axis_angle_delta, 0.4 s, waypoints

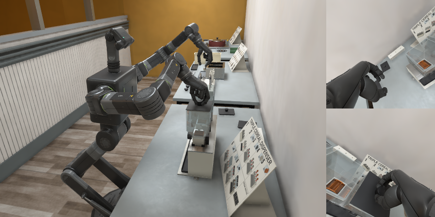R 471 -63 379, 4 -2 -100, 100 -4 4, 15, tips 15 32 124, 24 61 125, 7 62 125, -10 43 56, -22 41 51. L 440 404 452, -12 -2 -99, -99 3 12, 23, tips 15 -27 124, 24 -66 125, 6 -66 125, -10 -40 66, -22 -39 60. Base. Camera 592 -1166 831, -24 88 -40, 97 25 -4

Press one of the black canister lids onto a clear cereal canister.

right position: 0.0 0.0 0.2; rotation: 0.90 0.42 0.12 0.3; gripper: 0.0; thumb: 0.1 1.1 -0.4; index: -0.1 -0.6 -0.2; middle: 0.0 -0.8 -0.3; ring: 0.0 0.0 0.0; little: 0.1 -0.1 0.1
left rotation: 0.03 0.74 0.68 0.3; gripper: 2.4; thumb: 0.0 0.0 0.0; index: 0.0 0.0 0.0; middle: 0.0 0.0 0.0; little: 0.0 0.0 0.0
base: 0.0 0.0 0.0
